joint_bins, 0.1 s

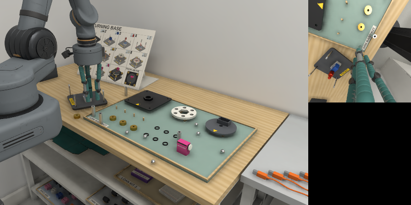R joints -36 25 17 146 -5 20 30, 402 137 889, 0 0 -100, -40 -92 0, 27. Torso joints 753. Camera -171 -648 1319, 69 58 -43, 64 -77 1

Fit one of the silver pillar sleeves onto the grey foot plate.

125 133 128 128 128 127 127 53 128
